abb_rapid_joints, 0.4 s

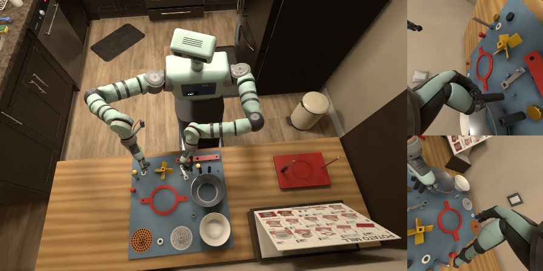R joints 89 88 -52 108 119 -92 45, 508 -291 285, 3 -14 -99, 91 42 -4, 81, tips 13 -10 103, 18 89 104, 3 90 105. L joints 101 28 -78 100 76 -87 66, 511 -80 136, 36 28 -89, -62 79 0, 12, tips 13 -26 104, 18 -50 105, 3 -50 105. Torso joints 226. Base. Camera 847 -25 1207, -43 3 -90, 8 100 -1
T_ROB_R: MoveAbsJ [89.3,87.7,-52.1,108.3,118.6,-91.6,45.3], vmax, fine, tool0;
T_ROB_R: g_MoveTo 80.6;
T_ROB_R: Set_thumb [12.6,-10.3,103.3];
T_ROB_R: Set_index [17.8,89.0,104.3];
T_ROB_R: Set_middle [3.4,89.6,105.3];
T_ROB_L: MoveAbsJ [101.3,28.0,-78.3,100.1,75.9,-87.3,66.0], vmax, fine, tool0;
T_ROB_L: g_MoveTo 11.6;
T_ROB_L: Set_thumb [12.6,-25.8,104.2];
T_ROB_L: Set_index [18.0,-50.1,104.9];
T_ROB_L: Set_middle [3.2,-49.9,105.3];
Set_torso [225.6];
Set_base [0.0,0.0,0.0];

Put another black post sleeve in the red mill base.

T_ROB_R: MoveAbsJ [89.4,87.6,-52.1,108.3,118.6,-91.7,45.5], vmax, fine, tool0;
T_ROB_L: MoveAbsJ [108.8,35.7,-73.1,102.3,89.2,-92.0,63.2], vmax, fine, tool0;
T_ROB_L: g_MoveTo 0.0;
T_ROB_L: Set_thumb [13.8,-33.4,102.4];
T_ROB_L: Set_index [17.6,-44.8,103.2];
T_ROB_L: Set_middle [3.5,-47.4,104.4];
